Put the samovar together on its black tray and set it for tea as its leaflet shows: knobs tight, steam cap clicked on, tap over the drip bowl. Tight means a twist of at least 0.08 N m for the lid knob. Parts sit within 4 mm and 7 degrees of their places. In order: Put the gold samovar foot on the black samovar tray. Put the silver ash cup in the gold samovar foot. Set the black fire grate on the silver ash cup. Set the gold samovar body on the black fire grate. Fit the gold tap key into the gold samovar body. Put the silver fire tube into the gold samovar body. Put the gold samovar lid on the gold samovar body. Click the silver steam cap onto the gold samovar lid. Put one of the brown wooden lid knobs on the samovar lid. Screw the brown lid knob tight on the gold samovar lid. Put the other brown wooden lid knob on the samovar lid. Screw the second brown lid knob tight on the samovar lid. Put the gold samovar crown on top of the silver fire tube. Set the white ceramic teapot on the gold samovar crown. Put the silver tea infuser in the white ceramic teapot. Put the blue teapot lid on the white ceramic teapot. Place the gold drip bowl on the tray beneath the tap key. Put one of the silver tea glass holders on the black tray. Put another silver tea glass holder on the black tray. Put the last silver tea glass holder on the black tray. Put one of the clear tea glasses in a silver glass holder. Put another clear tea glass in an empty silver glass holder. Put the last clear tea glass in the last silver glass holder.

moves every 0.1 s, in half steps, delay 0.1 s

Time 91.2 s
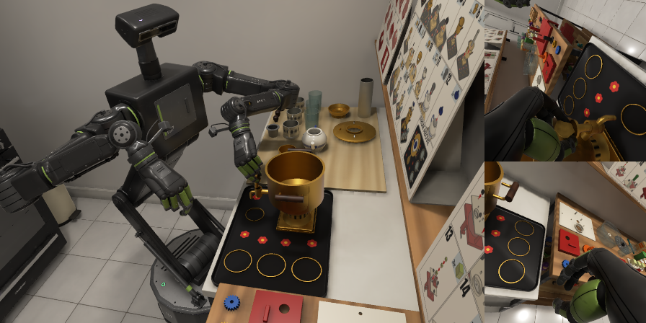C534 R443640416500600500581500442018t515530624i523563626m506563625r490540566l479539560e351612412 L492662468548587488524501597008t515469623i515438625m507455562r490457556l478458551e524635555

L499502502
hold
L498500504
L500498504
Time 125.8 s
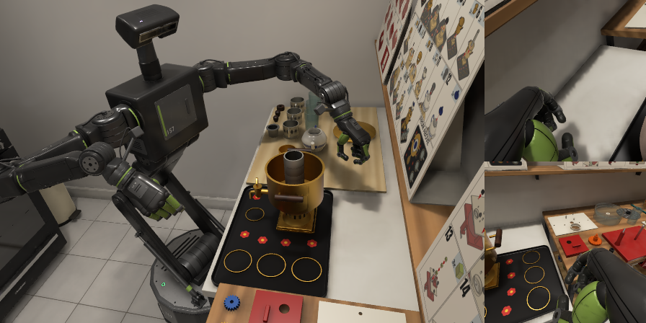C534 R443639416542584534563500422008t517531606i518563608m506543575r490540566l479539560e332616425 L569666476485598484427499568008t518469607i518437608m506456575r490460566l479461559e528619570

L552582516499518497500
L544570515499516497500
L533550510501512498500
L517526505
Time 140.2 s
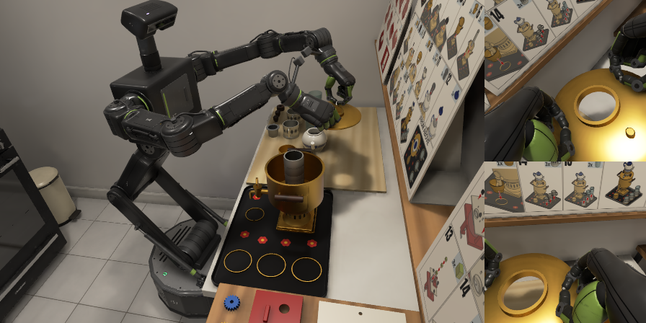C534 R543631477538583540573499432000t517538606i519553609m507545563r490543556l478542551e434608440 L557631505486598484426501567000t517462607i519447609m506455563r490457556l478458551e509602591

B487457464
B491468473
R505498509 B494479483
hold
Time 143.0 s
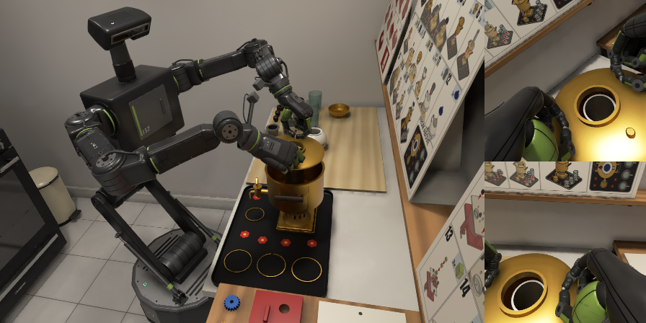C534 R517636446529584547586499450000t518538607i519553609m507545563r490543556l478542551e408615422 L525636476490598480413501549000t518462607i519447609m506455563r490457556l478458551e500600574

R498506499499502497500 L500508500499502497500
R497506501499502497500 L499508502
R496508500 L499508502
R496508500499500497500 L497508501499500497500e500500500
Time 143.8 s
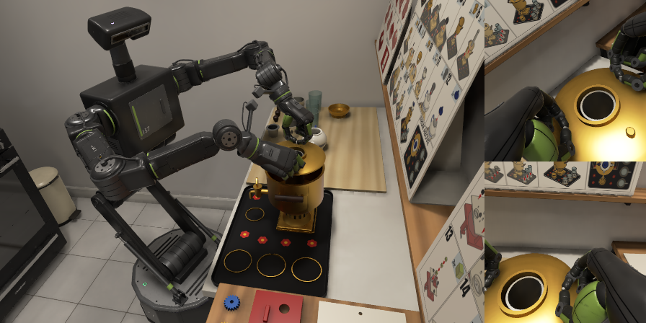C534 R517640446532583545586495449000t518538607i519553609m507545563r490543556l478542551e406617421 L526641476493598480414504551000t518462607i519447609m506455563r490457556l478458551e501602575

R496508500 L497508503498500499500
R496508500 L497508503
R497508501500502500500 L499508502
R497508501 L499508502
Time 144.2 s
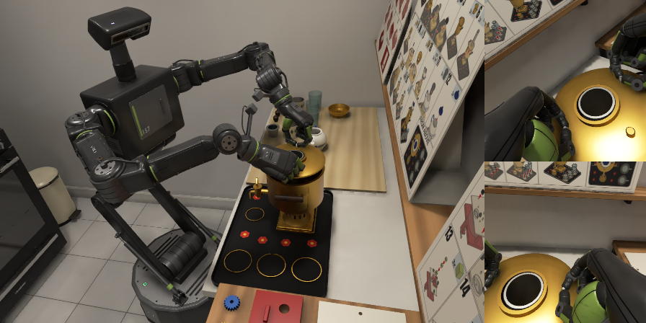C534 R517643446532583545586494449000t518538607i519553609m507545563r490543556l478542551e406619421 L526644476493597479414505551000t518462607i519447609m506455563r490457556l478458551e501604576

R497508501 L499508502
R497508501 L497508501
R497508501 L497508501501500498500
R497508501 L497508503
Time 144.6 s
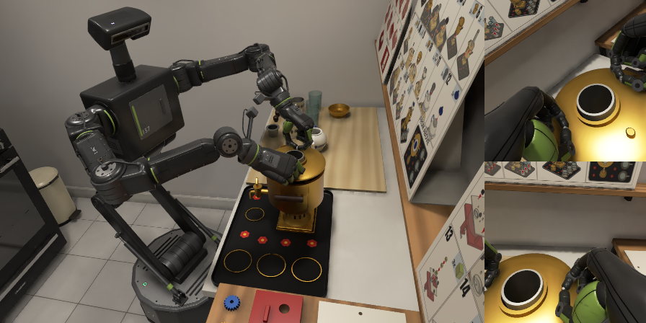C534 R517645446533583545585495448000t518538607i519553609m507545563r490543556l478542551e406620421 L526646476493598479414505551000t518462607i519447609m506455563r490457556l478458551e501605576

R497508501 L497508503
R497506501t503523484i506478479 L497508501
R497506501 L499508502
R497508501 L499508502
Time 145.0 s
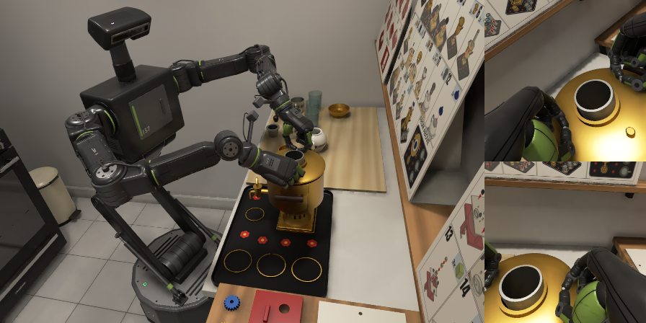C534 R517648446533583545585495448000t518538607i519553609m507545563r490543556l478542551e406621421 L526649476494598479414505551000t518462607i519447609m506455563r490457556l478458551e501606576

R497508501 L497508501
R497506501 L497508503
R497498501 L499496502
hold
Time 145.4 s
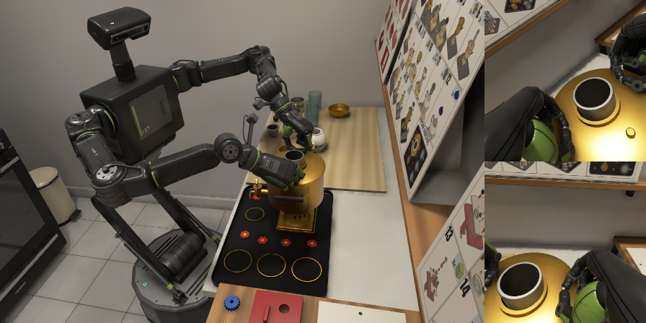C534 R517649446533583545585494448000t518538607i519553609m507545563r490543556l478542551e406622421 L526649476494598479414506551000t518462606i519447609m506455563r490457556l478458551e502607576

hold
L497498501
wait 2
R498494499 L497494501
R498484499 L497484503
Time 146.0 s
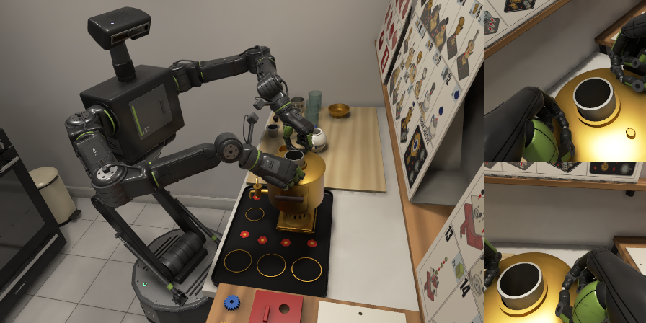C534 R517649446533583545585495448000t518538607i519553609m507545563r490543556l478542551e406621421 L526649476494598479414506551000t518462606i519447609m506455563r490457556l478458551e502607576

R498470499 L497470501
R496460500499500497500 L497462501
R496462500 L497462503
R497476501 L497476503
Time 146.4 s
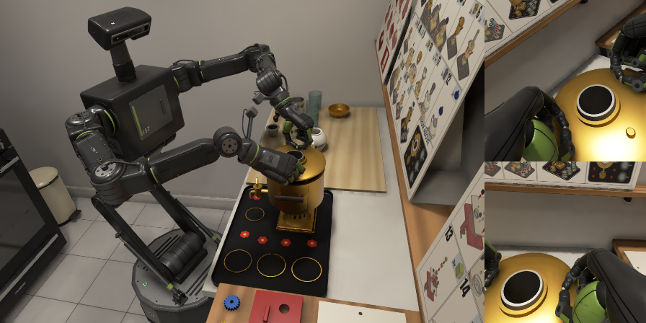C534 R517643446533583544585494448000t518538607i519553609m507545563r490543556l478542551e406619421 L526644475494598479414506551000t518462606i519447609m506455563r490457556l478458551e501605575

hold
hold
R497496501 L499496502
hold
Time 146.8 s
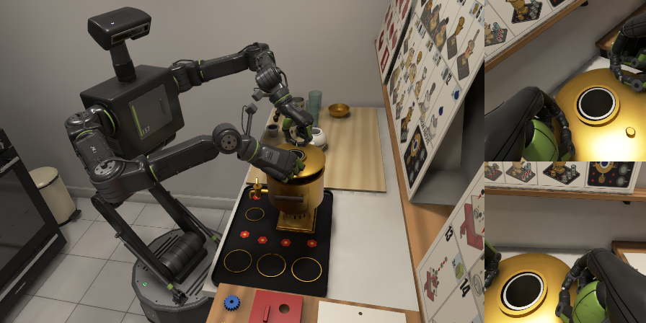C534 R517642446533583545585494448000t518538607i519553609m507545563r490543556l478542551e406618421 L526642475494598479414506551000t518462606i519447609m506455563r490457556l478458551e501604575

R496500500500500500500 L497500501
R496506500 L497504501
R496510498 L497508501502500501500
R496508498 L497508501
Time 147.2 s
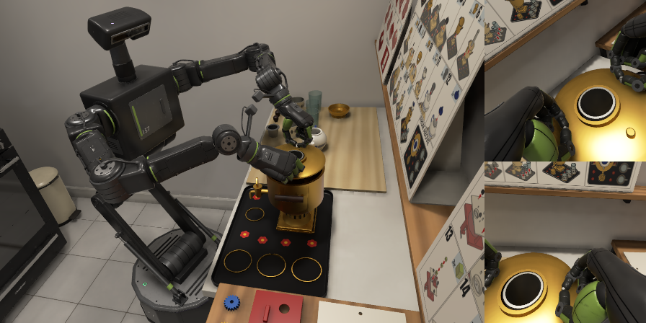C534 R517643446533583545585494448000t518538607i519553609m507545563r490543556l478542551e406619421 L526643475494598479414505551000t518462606i519447609m506455563r490457556l478458551e501604575

R496508498502500501500 L497508501
R497508501 L497508501t504478485i506522479
R497508501 L497508503
R497508501 L497508503
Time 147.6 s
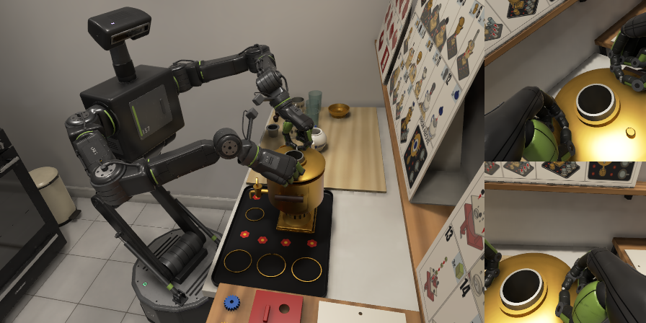C534 R517646446532583545585495448000t518538607i519553609m507545563r490543556l478542551e405620421 L525646475494598480414505551000t518462607i519447609m506455563r490457556l478458551e501605575

R497508501 L499508502
R496508500 L499508502
R496508500 L497508501
R497506501 L497508501
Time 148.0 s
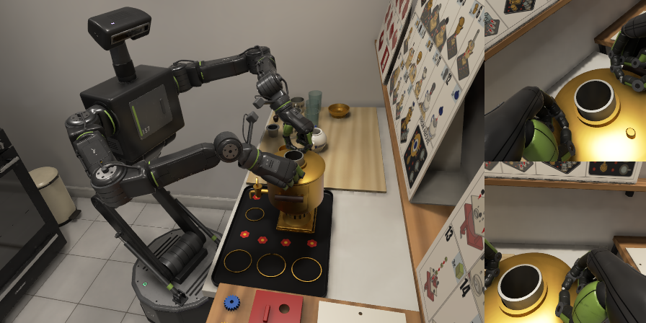C534 R517648446533583545585495448000t518538607i519553609m507545563r490543556l478542551e405621420 L526649475494598480414505551000t518462607i519447609m506455563r490457556l478458551e502607575

R497504501
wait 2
Rt502515491i504485488 L497500501t502486492i503515489
Rt500503499i500497499 Lt500497499i500503499
Rt500498500i500502500 Lt500502500i500498500
Rt500496500i500504500 Lt500504500i499496500
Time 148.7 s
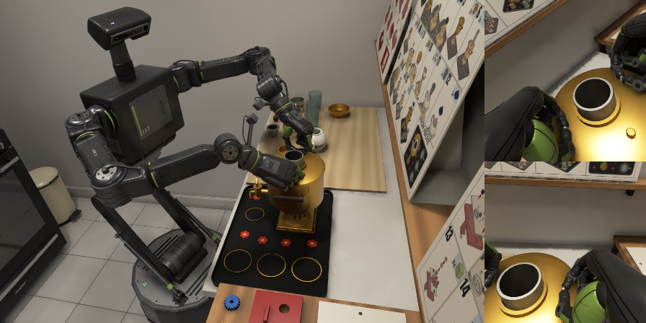C534 R517649446533583545585495448000t518537607i519553609m507545563r490543556l478542551e405622420 L526649475494598480414505551000t518463607i519447609m506455563r490457556l478458551e502607575

Rt500492500i499510500m500500502r500499501l500499501 Lt500507500i499490499m500500502r500501501l500501501
Rt500490500i499510499m500499506r500499502 Lt500509500i499489499m500501505r500501502l501502503
Rt499490501i499506499m500498507r500498506l501498505 Lt500509500i499494499m500500506r500502506l500502505
Rt499492501m500499507r500499504l501499503 Lt500507501m500500506r500501504
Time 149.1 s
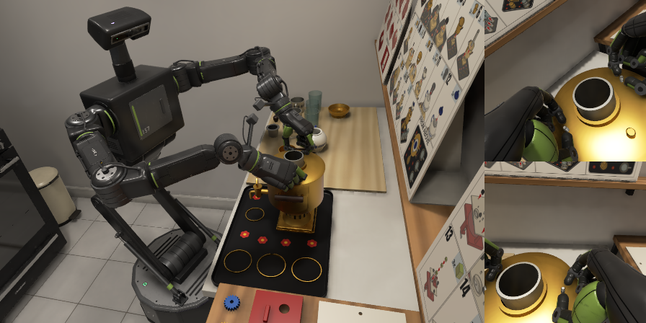C534 R517649445532583545585495448010t519529606i518564608m507544568r490542558l478541553e405622420 L526650475494598480414505551011t518472606i518436608m506456568r490459559l479460554e502607575

Rt498495501m500500505r500499507l501499506 Li500501500m500500505l500500502
Rm500500504 Lt499502500m500501505r500500502l501500502
Rt498499501r500499503l500499504
Rt498500501r500500502 Lt499500499r500500502
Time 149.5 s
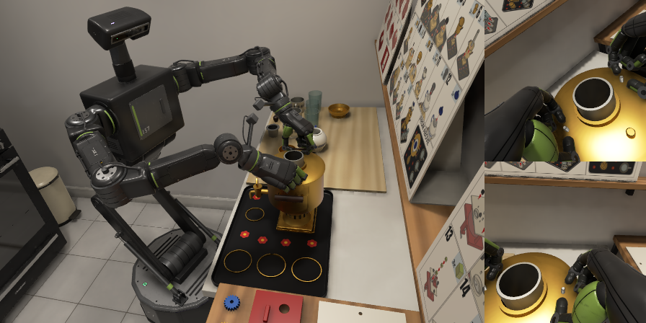C534 R517649446532583545585495448013t518526606i518564608m507543574r490540565l479539559e405622420 L525650475493598480414505551013t517475606i518437608m506456574r490459562l479461557e502607575

Lt500499500r500500502l500500502
Rt498501500 Lt500498500r500500502
Lr500500502l500500502
Rt498501500 L500500500t500498500r500500502
Rt498501500 Lt500499501
Rt499502500 L500498500t500499501
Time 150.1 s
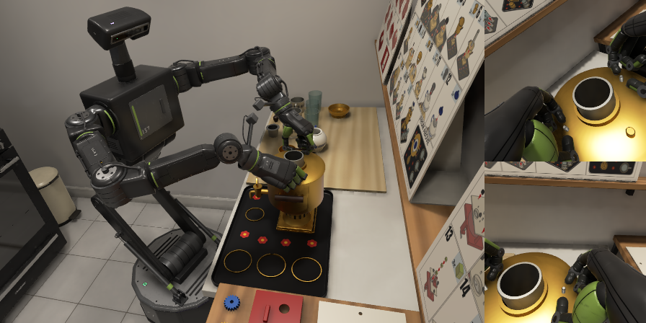C534 R517649446532583545585495448011t517527606i518564608m507543574r490541566l478539560e405622421 L526650475494598480414505551011t517472605i518437608m506457574r490459566l478461560e502607575

hold
L500500500t500500501
Lt500500501
Rt499500501 L499488502
L497474501e497482501
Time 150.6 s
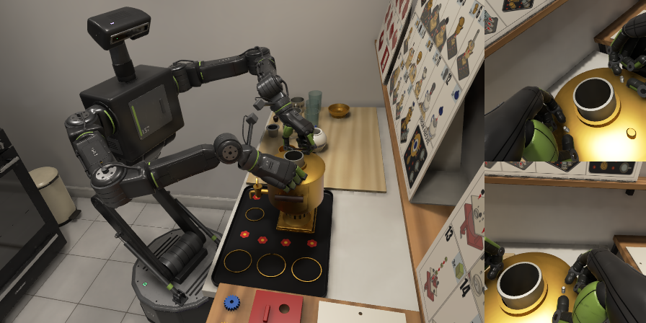C534 R517649446532583545585495448009t517529606i518564608m507543574r490541566l478539560e405622421 L526649475493598480414505551010t517471607i518437608m506457574r490459566l478461560e502607575

L498464499t500498500
L498462499
L497474501
L497488501
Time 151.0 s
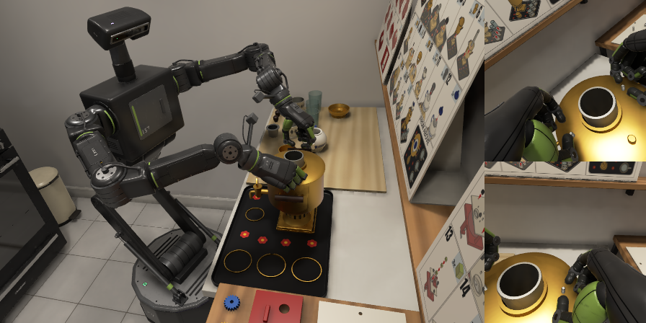C534 R517649446532583545585495448009t517529606i518564608m507543574r490541566l478539560e405622421 L526642475494598480414505551008t517470607i518437608m506457574r490459566l478461560e501603575

hold
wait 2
Lt500501503i500498504m500500503
Lt501511512i498486514m499500516
Lt501526517i502471517m498482538
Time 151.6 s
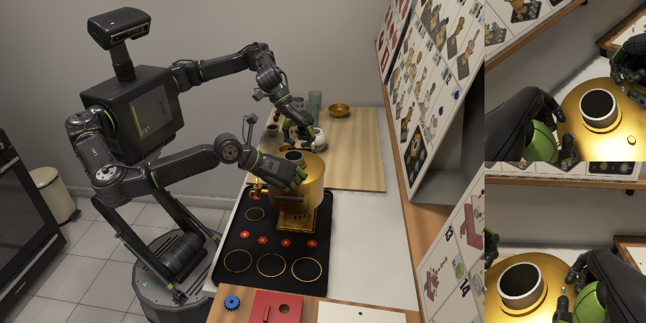C534 R517649446532583545585495448009t517529606i518564608m507543574r490541566l478539560e405622421 L526642475494598480414505551013t518472612i517432614m506457580r490459566l478461560e501603575

Lt500536513i503464511m499451546
Lt498529505i505475502m501440532
Lt497516499i505489499m502460511
Lt498507498i504497499m501480500
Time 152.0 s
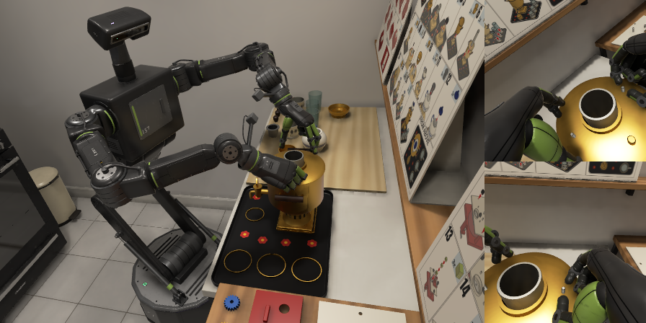C534 R517649446532583545585495448009t517529606i518564608m507543574r490541566l478539560e405622421 L526642475494598480414505551095t516509624i521398625m506401626r490459566l478461560e501603575

Rt499499501
hold
hold
R497482501 L497480516t499492501i500506501m500505500
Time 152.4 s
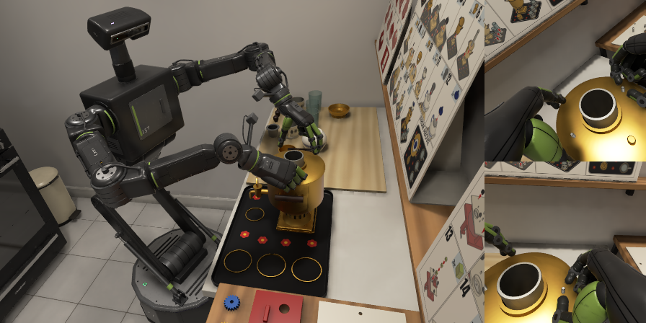C534 R517649446532583545585495448009t517529606i518564608m507543574r490541566l478539560e405622420 L526642475494598480414505551096t516512623i524394624m506394625r490459566l478461560e501603575

R492464499 L495466537502502501500t499484501i500516501m500512500
R462456492495500502500t500502500 L493478569503504499500t500485501m500512500
R426466485489500506500 L488500595503506499500t500488500i500511500m500512500
R406480480485502509500t501502499 L486516605503504497500t500487500i500512500m500512500
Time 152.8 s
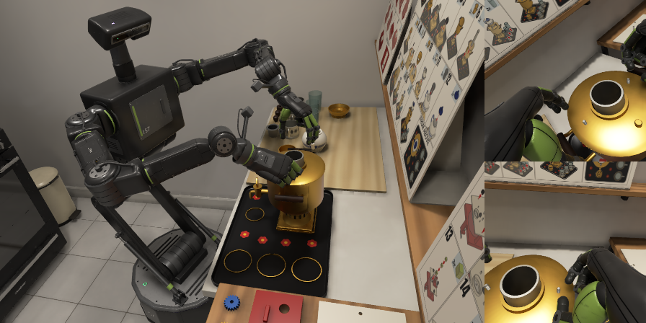C534 R509642443531585542585495448009t517530607i518564608m507543574r490541566l478539560e399618417 L525639489494598481415505553072t515496624i524411625m506408625r490459566l478461560e501603588

R400488478486502511500 L487524604505504498500t500486500i500512500m500512500e484514596
R399494477486500511500 L489530603506506501500t500487500i500512500m500512500e477514591
R398494474484500512500 L489530603504506500500t500490500i500511500m500512500
R397496476484500512500 L489530604504506500500t500498500i500505500m500510500
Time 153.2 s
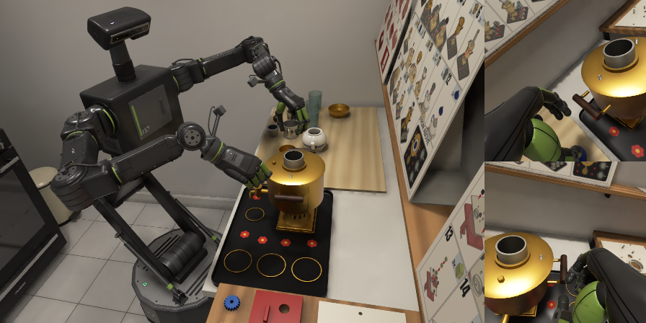C534 R490641439526591533585495447008t517531606i518564608m507543574r490541566l478539560e387615412 L523645508494599485417504556044t515481624i524424625m506421625r490459566l478461560e498605603

R397494476485500513500 L489528604504504500500t500498500i500504500m500505500
R397494476485500513500 L488528602504504500500t500498500i500502500
R399494477485502513500 L488528602504506500500t501488497i499508498m500505498r500500498l501500498
R397494476485502513500 L488528602505506498500t500496499i500503499m500503499r500501500l501500500
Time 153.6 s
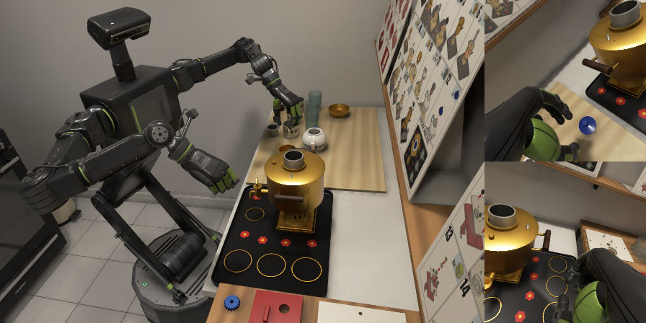C534 R466640433517596521584497446008t517531606i518564608m507543574r490541566l478539560e366612408 L521652534495599488419503559030t515476624i524431625m506429625r490459566l479461559e485612629

R397494476485500513500 L488528600505504498500t500501500i500498500m501500500
R398494474484500512500 L489530603504504500500m500498501r500500501l500500501
R399494475484500512500 L489528603504506500500
R399496477485502513500 L488528602504506500500
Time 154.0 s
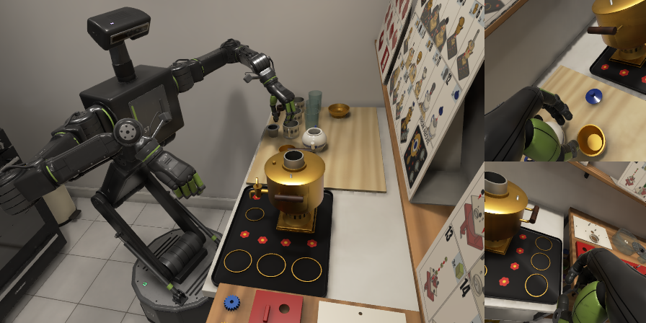C534 R444640427509599509584498446008t517531606i518564608m507543574r490541566l478539560e349612409 L519659556496600491422502562031t515476624i524430625m506430625r490460566l479461560e468616644

R401496476485502513500 L488528602505504498500
R415496480489500510500 L489530603503504497500e411516542
R437496485491500509500 L489528603503506497500e415516534
R466498492 L491528603504506500500e420514528
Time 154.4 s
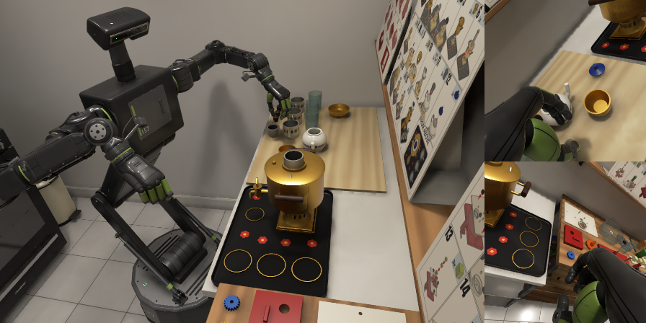C534 R425639423501600501584499445008t517531606i518564608m507543574r490541566l478539560e334613413 L516665578498600494424502565032t515476624i524430625m506430625r490460566l479461560e449619654

R491498496 L492530602504504500500e425510521
L492532602505504498500e430514515
L492532602505506498500
L492540597503506497500
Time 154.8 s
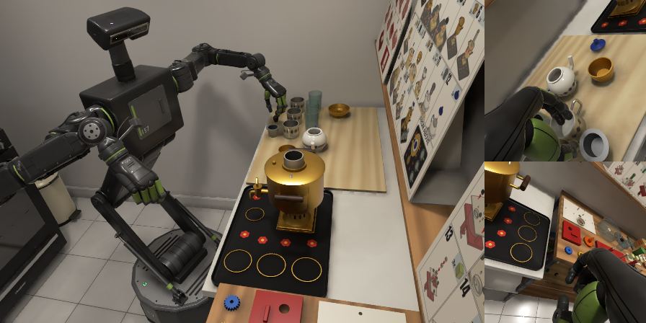C534 R424639422500600500584500445008t517531606i518564608m507543574r490541566l478539560e333613414 L515672600499600497426501567032t515476624i524430625m506430625r490460566l479461560e434622657

L491548588503504497500
L493554560503504499500
L498552530503504499500
L500532509
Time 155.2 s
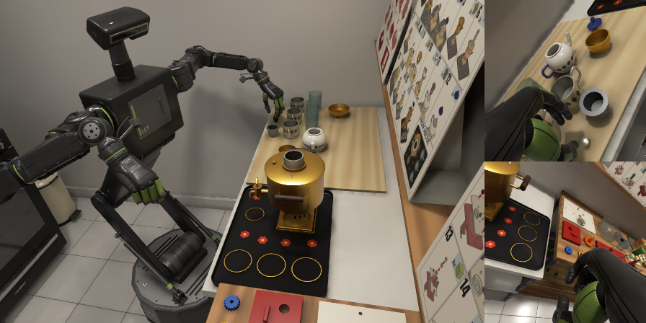C534 R424639422500600500584500445008t517531606i518564608m507543574r490541566l478539560e333613414 L513682614500600499428501570032t515476624i524430625m506430625r490460566l479461560e428623658

hold
hold
hold
hold
hold
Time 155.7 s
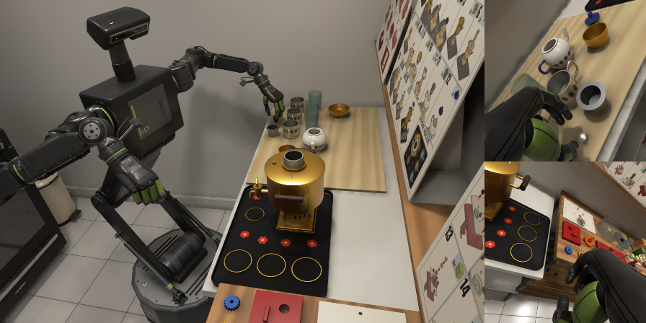C534 R424639422500600500584500445008t517531606i518564608m507543574r490541566l478539560e333613414 L513685615500600499428501570032t515476624i524430625m506430625r490460566l479461560e428623658

R501500498
R503502497 L503500497
R504502495
L501498498
R501500498
R500500500498500499500
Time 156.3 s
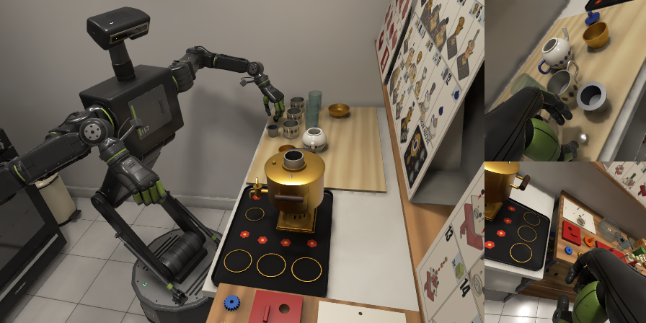C534 R425640422500600500584500445008t517531606i518564608m507543574r490541566l478539560e333613413 L513685614500600499428501570032t515476624i524430625m506430625r490460566l479461560e429623658

L501500498
R501500498500500500500 L500514500502498501500e503508499
L497530501
L497542501
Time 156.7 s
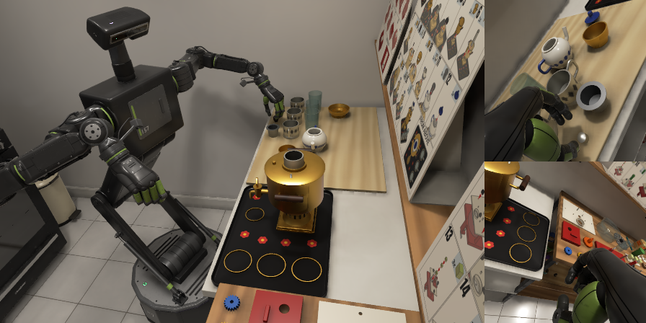C534 R425640422500600499584499445008t517531606i518564608m507543574r490541566l478539560e334613413 L513687615500600500428500569032t515476624i524430625m506430625r490460566l479461560e429625658

L500548500501500498500
L500542500
L500528500
L500514500
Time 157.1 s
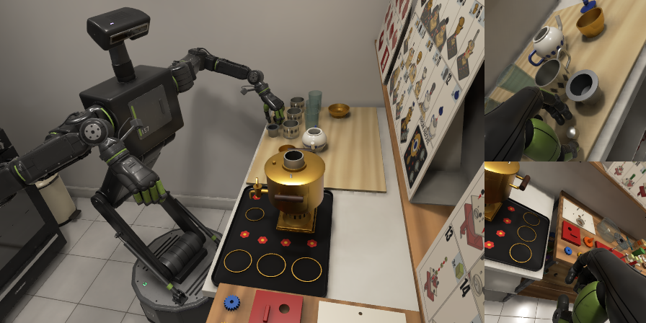C534 R425640422500600499584499445008t517531606i518564608m507543574r490541566l478539560e334613413 L513697615500600500428500569032t515476624i524430625m506430625r490460566l479461560e431625657

hold
hold
Lt500496500i500503500m500504500
Li500504500
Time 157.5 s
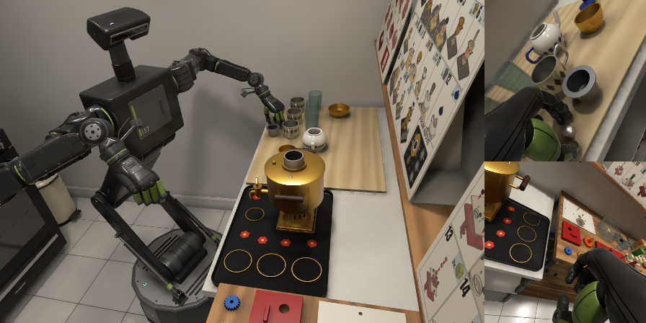C534 R425640422500600499584499445008t517531606i518564608m507543574r490541566l478539560e334613413 L513698615501600500428500569032t515476624i524430625m506430625r490460566l479461560e431625657

Lm500505500
Lt500497500i500504500m500505500
Lt500497500i500504500m500504500
Li500504500m500505500
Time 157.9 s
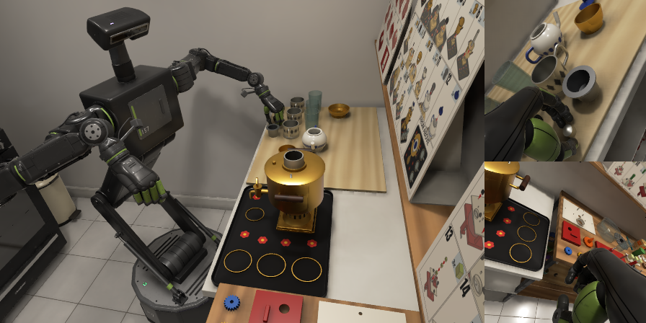C534 R425640422500600500584499445008t517531606i518564608m507543574r490541566l478539560e334613413 L513698615501600500428500569020t515471624i524436625m506437625r490460566l479461560e431625657

Lt500497500i500504500m500505500
Lt500497500i500504500m500505500
Lt500497500i500504500m500505500
Lt500501500i500504500m501500500
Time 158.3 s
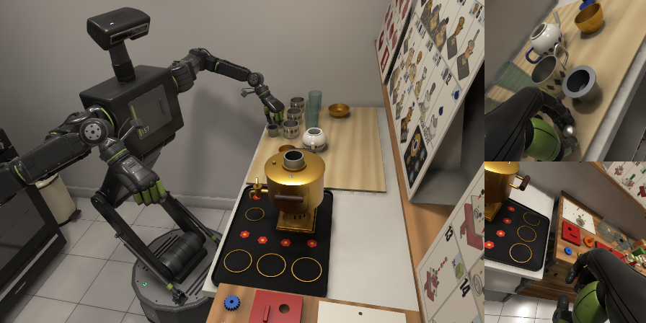C534 R425640422500600500584499445008t517531606i518564608m507543574r490541566l478539560e334613413 L513698615501600500428500569013t515469624i524440625m506442626r490460566l479461560e431625657

Li500504500m500499500
Lt500497499i500500499m500502499
Lt500491498i499501499m500505498r500500498l500500498
Lt500492499m500504499r500500497
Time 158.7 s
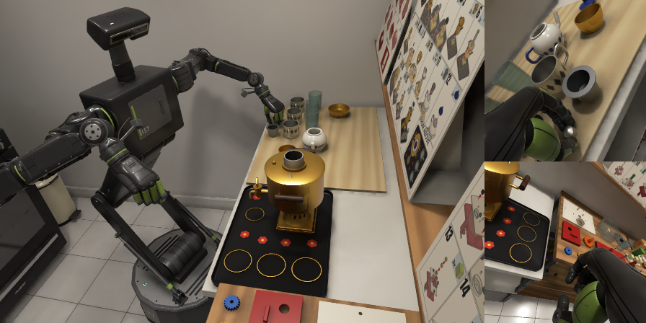C534 R425640422500600500584499445008t517531606i518564608m507543574r490541566l478539560e334613413 L513698615501600500428500569013t515470624i524442625m506442625r490460566l479461560e431625657

Lt500495499i500501500r500500497l501500497
Lt500495499i500502500r500500497
Lt500494498i500503499m500504498r500500497l501500498
Lr500500497l500500498
